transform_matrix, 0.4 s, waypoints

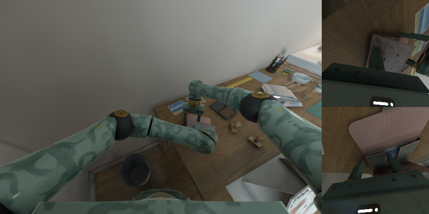R 498 -182 28, -50 5 -86, -28 -96 11, 66. L 402 -177 37, 45 -12 -88, 85 -24 47, 0. Base. Head 0 50. Camera 155 0 588, 64 0 -77, 0 -100 0
right matrix: 0.821 -0.276 -0.500 0.498 -0.292 -0.955 0.047 -0.182 -0.491 0.107 -0.865 0.028; gripper: 0.066
left matrix: 0.271 0.850 0.451 0.402 0.962 -0.242 -0.122 -0.177 0.006 0.467 -0.884 0.037; gripper: 0.000
base: 0.000 0.000 0.000
head: -0.001 0.873

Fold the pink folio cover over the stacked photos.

right matrix: 0.827 -0.268 -0.493 0.506 -0.272 -0.960 0.066 -0.195 -0.491 0.079 -0.867 0.031
left matrix: 0.271 0.850 0.451 0.403 0.963 -0.242 -0.122 -0.177 0.006 0.467 -0.884 0.037
